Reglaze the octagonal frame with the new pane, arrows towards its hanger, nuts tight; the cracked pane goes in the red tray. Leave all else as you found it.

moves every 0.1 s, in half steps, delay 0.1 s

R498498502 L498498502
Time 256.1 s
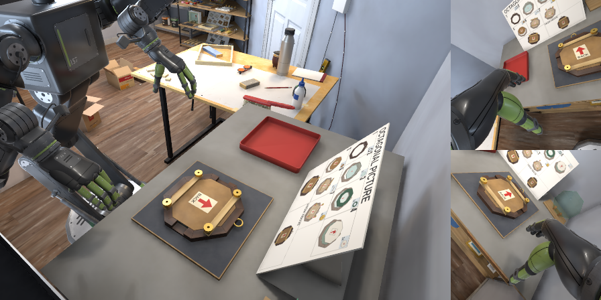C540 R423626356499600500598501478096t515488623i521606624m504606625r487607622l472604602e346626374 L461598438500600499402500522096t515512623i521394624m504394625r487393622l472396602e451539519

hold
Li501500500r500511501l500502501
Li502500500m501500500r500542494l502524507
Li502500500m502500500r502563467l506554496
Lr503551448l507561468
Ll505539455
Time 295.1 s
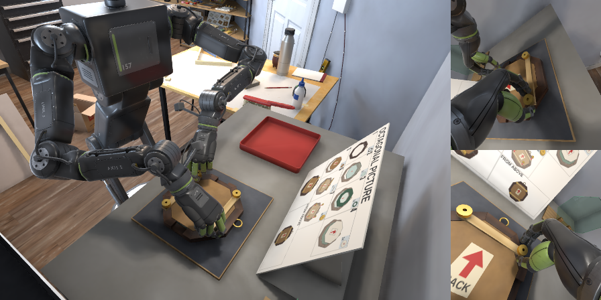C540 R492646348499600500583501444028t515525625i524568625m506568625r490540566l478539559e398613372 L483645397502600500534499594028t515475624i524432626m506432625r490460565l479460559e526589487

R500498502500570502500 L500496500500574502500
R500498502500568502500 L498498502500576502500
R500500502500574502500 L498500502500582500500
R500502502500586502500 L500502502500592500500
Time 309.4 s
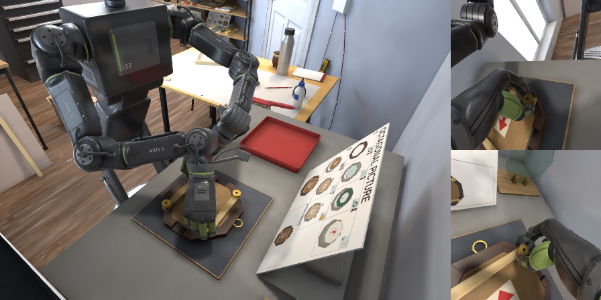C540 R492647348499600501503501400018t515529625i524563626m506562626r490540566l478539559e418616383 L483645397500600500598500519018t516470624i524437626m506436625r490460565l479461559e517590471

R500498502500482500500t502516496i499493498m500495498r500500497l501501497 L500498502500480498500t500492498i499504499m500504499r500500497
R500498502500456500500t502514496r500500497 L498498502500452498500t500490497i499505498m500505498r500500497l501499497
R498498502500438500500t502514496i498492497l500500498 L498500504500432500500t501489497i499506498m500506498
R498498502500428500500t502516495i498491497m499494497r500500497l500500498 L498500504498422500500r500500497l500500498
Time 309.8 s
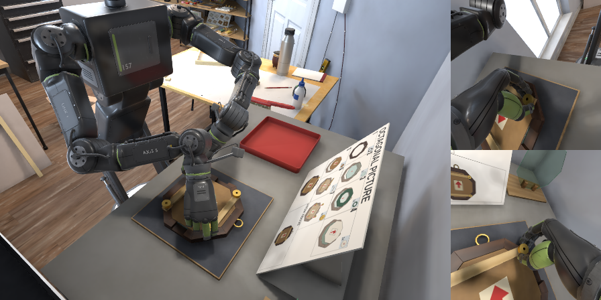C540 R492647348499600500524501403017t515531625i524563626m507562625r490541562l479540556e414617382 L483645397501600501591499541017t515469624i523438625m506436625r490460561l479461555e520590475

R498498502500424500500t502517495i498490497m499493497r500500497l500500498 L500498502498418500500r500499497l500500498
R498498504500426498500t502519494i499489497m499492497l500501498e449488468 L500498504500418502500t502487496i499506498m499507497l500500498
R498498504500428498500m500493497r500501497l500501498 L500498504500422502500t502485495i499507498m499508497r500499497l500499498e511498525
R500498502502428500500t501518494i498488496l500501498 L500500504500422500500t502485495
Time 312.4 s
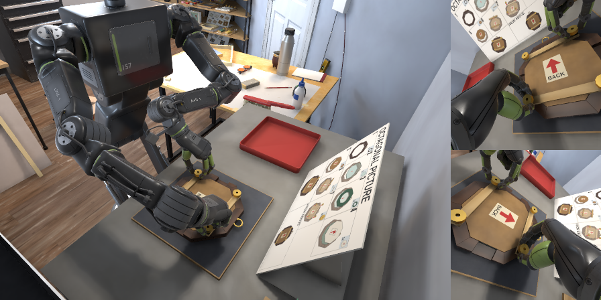C540 R492647348499600500561501580016t515532625i524563626m506562625r490543556l478542551e421593370 L483645397501600500404501527017t515469624i523438625m506437625r490457556l478458551e503606466

R498494504500522500500t500497500i500503500m500503500 L502496502500522500500t500503500i500496500m500497500
R500494504500548500500t501496500i500505500m500505500 L502496504500550500500t500504500i500494501m500495500e541482529
R500494504500572500500t501495500i500505500m500506500r500498503l500499503 L501494506500576500500m500496500
R498494504500586500500i500503500m500503500r500498507 L501496508500594500500i500498500
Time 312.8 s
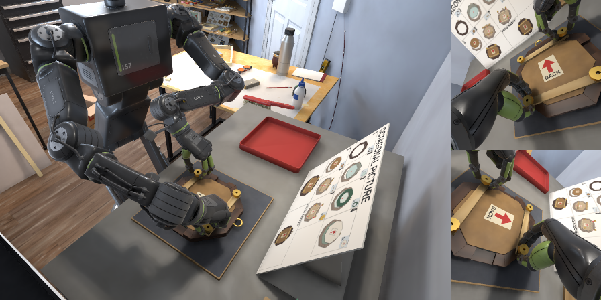C540 R492646348498600500574501567023t515528625i524566626m506565625r490543556l478542551e414598368 L483644396501600500411501545024t515473625i523435625m506434625r490457556l478458551e507604469

R500494504500592500500t500499500l501498506 L501498506500602500500e565464567
R500496504500596500500i500499500m501500500r500500503e445536506 L502498504500606500500i500499500r500502504l501502503
R500498504500598498500r500500502l500500503 L500498504500606502500i500499500r500501503l500501503
R500498502500596498500r500500502l500500502 L500498504500604502500r500502507l500501504e540446541
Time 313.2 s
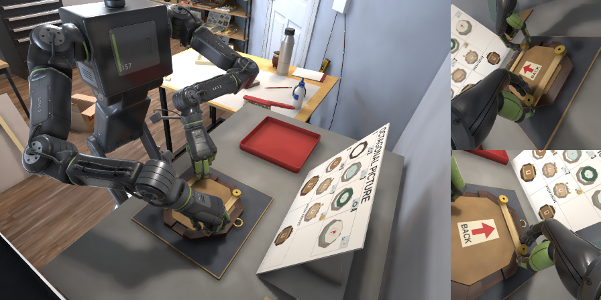C540 R492646349498600500600502507029t515525625i524569626m506568625r490541563l479539557e399607368 L483644397502600500463500593027t515474624i523433625m506432625r490458556l478458552e520597481

R502498502500584500500 L500498504500592502500r500501504l500501502
R502498504500576500500r500500502 L502498504500582502500l501502504
R500498504498570500500l500500501 L502498502500576502500r500500502l501501504
R500498502498570502500 L502496502498574502500
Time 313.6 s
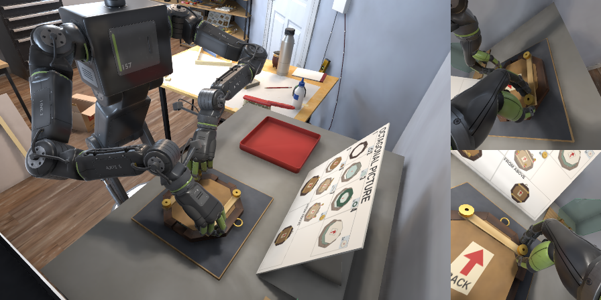C540 R492646349499600501584501446028t515525625i524568626m507568625r490541565l478539559e397612371 L483644397502600501531499595028t515475624i523432625m506432625r490460562l478460556e526587486

R500498502500570502500 L500498502500574502500r500500502
R500498502500570502500 L498498502500578502500r500500502
R500500502500580502500 L498500500500588500500e463534448
R500504502500590502500 L498504502500598500500
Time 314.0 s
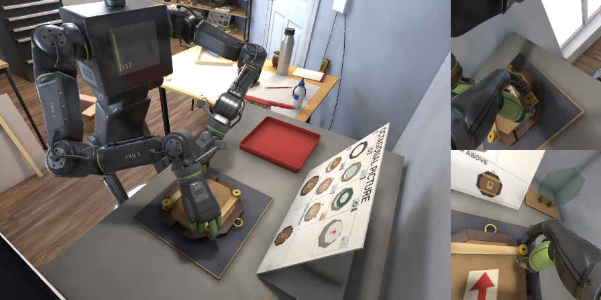C540 R492646349500600500547500412028t515525625i524568626m507568625r490541566l478539559e406615376 L484644397501600501577499564028t515475624i523432625m506432625r490460565l478461559e525587482

R500502504500568502500 L498502504500574502500r500500501
R498500504500530502500
R498498504 L498498504500508498500
hold
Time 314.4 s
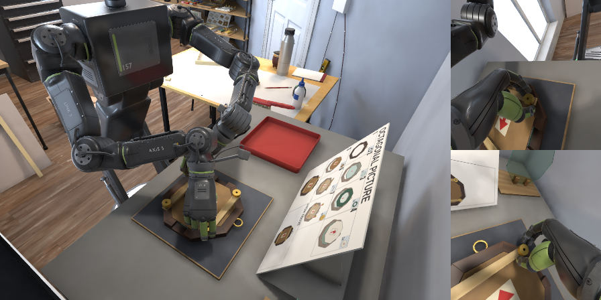C540 R493646349500600500503500400028t515525625i524568626m507568625r490541566l478539559e417615382 L483645397500600500598500520028t515475624i523432625m506432625r490460566l478461559e518590472

L500498502
hold
hold
R500498500
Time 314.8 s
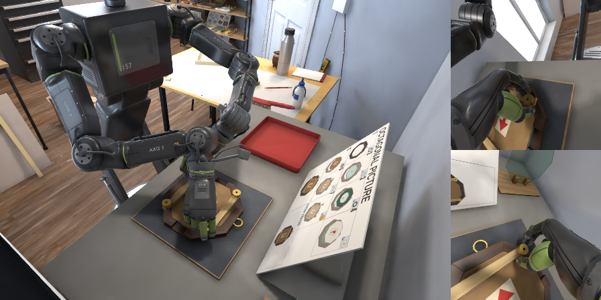C540 R492646349499600500503500400028t515525625i524568626m507568625r490541566l478539559e417615382 L483645397501600500598499519028t515475624i523432625m506432625r490460566l478461559e517590472

R500498500
hold
hold
Rt500506500i500494500m500496501 Lt500495500i500505500m500505500
hold
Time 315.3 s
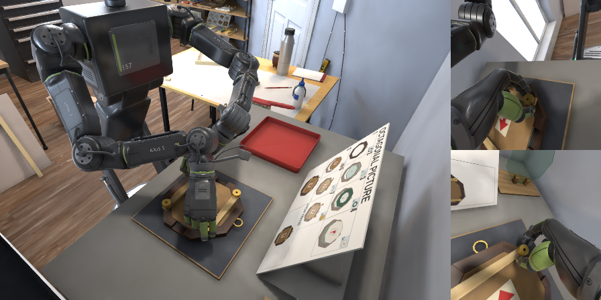C540 R493646348499600500503500400028t515525625i524568626m507568625r490541566l478539559e417615382 L483645397501600500598499519028t515475624i523432625m506432625r490460566l478461559e517590472

Rt500506500i500494500m500495500 Lt500495500i500505500m500505500
Rt500500499i500494500m500494500 Lt500495500i500501500m500505500
Ri500499499m500494499 Lt500499499i500502499m500501499
Rt500505499i499497499m500499499 Lt501493497i499505498m500503498r500500499
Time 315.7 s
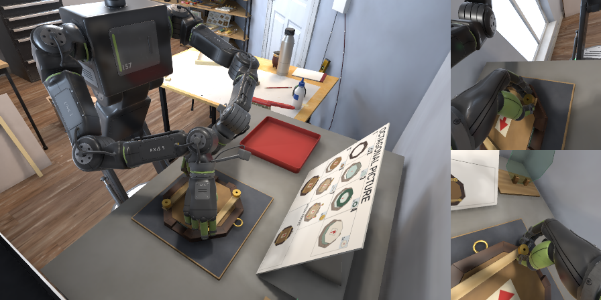C540 R493646349499600500503500400020t515528625i524563626m507564626r490541566l478539559e417615382 L483645397501600500598499519019t515470625i524435626m506436626r490460566l478461559e517590472

Rt501513497i499495498m499498498r500500499l501500499 Lt501488496i499508498m500505497r500500497l501500497
Rt501517496i499493498m499496498r500500497l501500497
R498498502500492500500 L500498504500490500500r500500497
R498498502500468500500m500495498r500500497 L498498504500464500500m500505498r500500497l501500498
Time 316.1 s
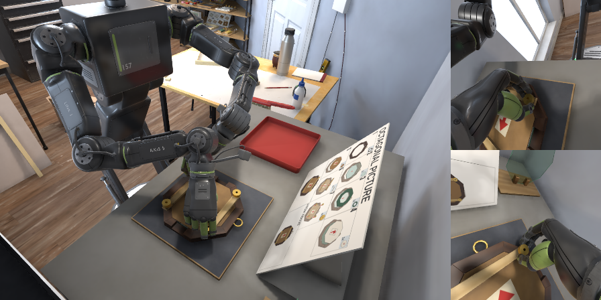C540 R493646349499600500503500400018t515530624i524562626m506563625r490541564l479539558e417615382 L483645397501600500598499519017t515469624i524436626m506437625r490460564l479461557e517590472

R496498502500444500500i498492498m500495498r500500497l501500498 L496500504500438500500t502489497l501500498
R496498502500430500500t501516495i498491497m500494497l501501498e441498466 L496500504500424500500t503487497i499508498m500506498r500500497l500500498e532496554
R498498502500424500500t501517495i498490497m500493497r500500497l500501498 L498498504498420500500t503485496m500507498l500500498
R498498502500424500500t500518494l500500498 L498498504498420500500t504484495i499508497r500499497l500500498
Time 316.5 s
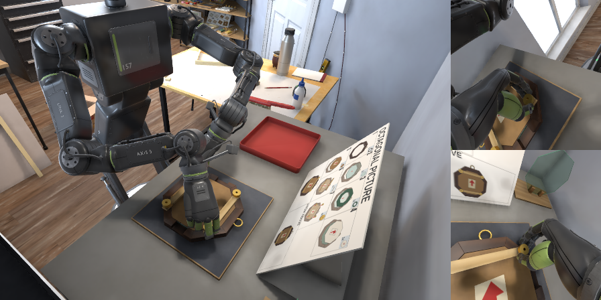C540 R492647349499600500538501407016t516531624i524562626m506562625r490540561l479540555e409616378 L483645397501600501583499555017t514469624i524437625m506437625r490460561l479461555e523590480

R498498502502426498500r500501497l500500498 L498500504500420500500l500499498e511504529
R498498502502428498500l500501498 L498500504500422500500m499508497r500499498
R498498502500428498500r500501498l500501498 L496500504500422500500i498509497r500499498l500499499
R498498502500422500500 L498500504500416500500
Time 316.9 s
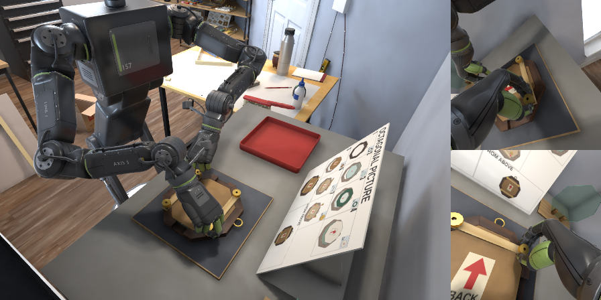C540 R492647349499600501580501440016t516531624i524562626m506562625r490541558l479540553e399613372 L483645397501600501539499592016t514468624i524437625m507437625r490459558l478460552e526590487

R498498502500416500500t499517495i498489497r499501499l500501499 L498500502498410500500
R498498502502412500500e510464479 L498500502498406500500r500499499l500499499
R498498502502410500500 L498498502500400498500
R500498500502406498500 L498498500500396498500
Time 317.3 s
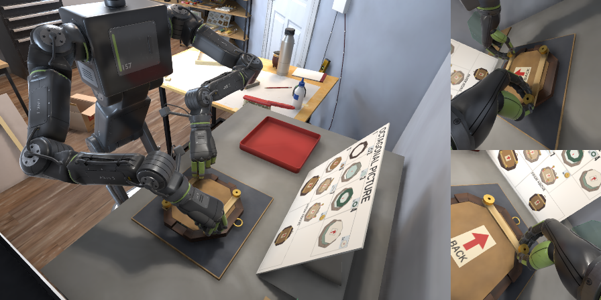C540 R492647349498600500600502496016t516531624i525562626m506562625r490542557l478542551e397607368 L483645397500600500476500597016t515468624i524437625m506438625r490458556l478459551e522597485

R500498502500404498500 L500498500500396498500e437534431
R500498502500406498500 L500496500500398500500
R500498502500422500500 L500496500500416498500
R500498504500444500500 L500496500500438498500
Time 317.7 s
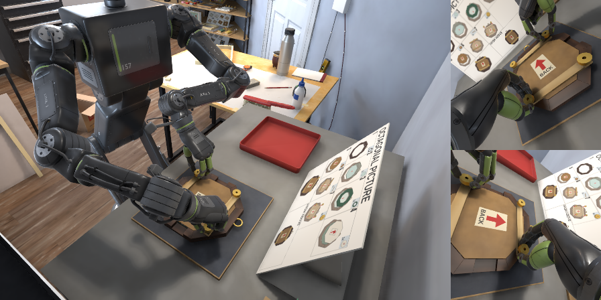C540 R492647348499600500580501561016t516531624i525561626m506562625r490542556l478542551e411599368 L483645397500600499416500554016t515469624i524437625m506438625r490458556l478458551e509605472

R500498504500468500500 L500496502500466498500
hold
hold
hold
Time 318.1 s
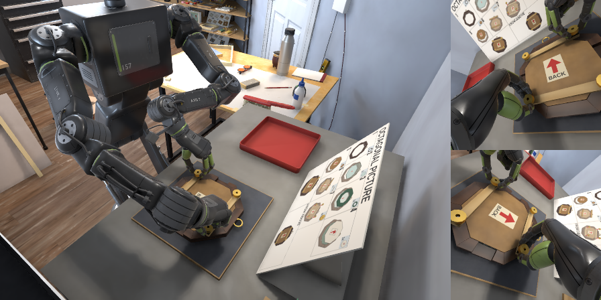C540 R492647348499600501561500580016t516531624i525561626m506562625r490542556l478542551e421593370 L483645397501600499404501528016t515469624i524437625m506438625r490458556l478458551e502608467

Rt500509498i499495499m500496499 L498496500t502492498i499504499m500503499
R500496504500502500500t500501500i500499500m500499500 L498496498t500501500i500501500m500501500
R500496504500510500500t500498500i500502500m500502500 L500496498500508500500t500502500i500498500m500498500
R500498502500522500500t500496500i500504500m500504500 L500496500500522500500t500504500i500496500m500496500e519488510
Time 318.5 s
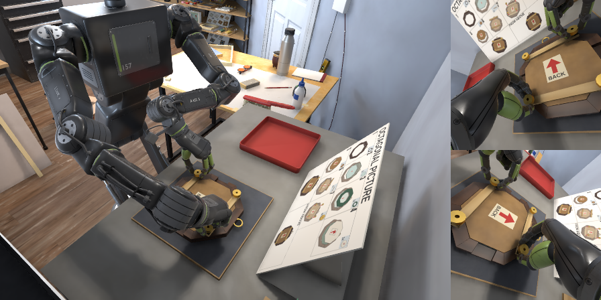C540 R492647348499600501562500579018t516529625i525562626m506563625r490542556l478542551e421593370 L483645397501600500404501528019t514471624i524437625m506438625r490458556l478458551e502608466

R500496502498546502500t500495499i500508499m500507499r500500502l500499501 L500496502500550500500
R500494502498568500500i499507499m500506500r500499504l501498505 L500494504500574500500
R498494504500584500500t500498499i499504499m500502500l500499503 L501496506500590500500m500498500r500501502l500501501e566470559
R499494506500590500500i499500500r500499506l501498503e430546500 L499496506500600500500i500499500m500498500r500501504l500501504
